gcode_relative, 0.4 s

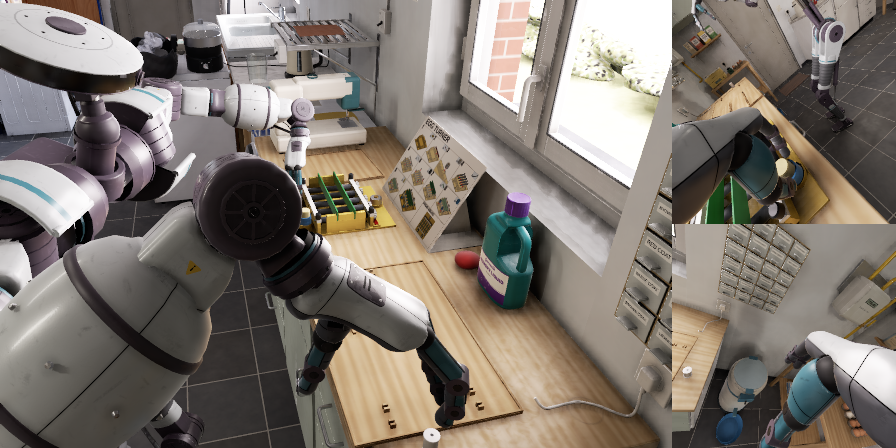R 622 -423 478, 0 0 -100, 100 0 0, 119, tips 21 -14 152, 30 130 154, 6 130 155. L 244 766 63, 2 -1 -100, -19 98 -1, 36, tips 21 -28 153, 31 -84 155, 5 -85 155. Base. Camera 644 -823 922, -14 84 -52, 99 17 1

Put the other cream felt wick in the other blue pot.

T2 G91 G1 X0.0 Y0.0 Z0.0 A0.0 B0.0 C0.0 S36.4
T2 M100 (thumb) 0.8 -2.1 0.0
T2 M100 (index) -1.0 1.2 0.0
T2 M100 (middle) 1.0 1.9 0.0
